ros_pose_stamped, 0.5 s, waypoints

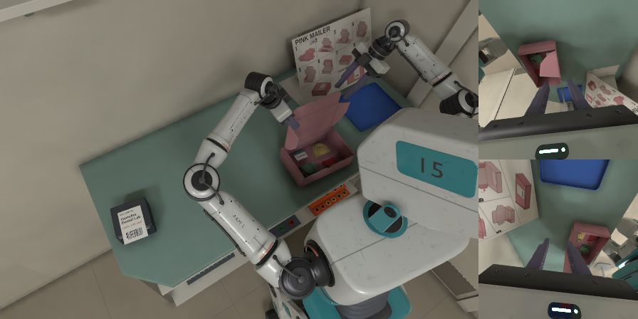R 567 -263 1057, 6 44 -90, -99 -4 -9, 46. L 498 -2 1088, 3 -53 -85, 100 6 0, 46. Base. Camera -43 424 1902, 48 -21 -85, -40 -92 0
right_pose: {position: {x: 0.5669, y: -0.2629, z: 1.0567}, orientation: {x: -0.711, y: 0.666, z: 0.130, w: 0.185}}
right_gripper: {position: 0.0458}
left_pose: {position: {x: 0.4976, y: -0.0017, z: 1.0875}, orientation: {x: 0.660, y: 0.699, z: -0.191, w: 0.199}}
left_gripper: {position: 0.0460}
base: {forward: 0.0000, left: 0.0000, turn_left: 0.000}

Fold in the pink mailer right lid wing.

right_pose: {position: {x: 0.5720, y: -0.2259, z: 1.0027}, orientation: {x: -0.722, y: 0.665, z: 0.079, w: 0.172}}
left_pose: {position: {x: 0.5012, y: -0.0794, z: 1.0455}, orientation: {x: 0.655, y: 0.693, z: -0.206, w: 0.218}}
base: {forward: 0.0007, left: 0.0000, turn_left: 0.001}
